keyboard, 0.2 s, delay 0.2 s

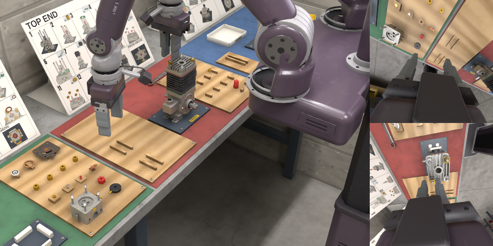R -28 693 1265, 0 100 0, 84 0 -54, 22. L -166 737 998, 0 100 0, 26 0 97, 68. Base. Camera 1771, 1 59 80, 100 -2 0

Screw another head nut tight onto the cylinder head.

R> d7 f8 w41 q22 z3
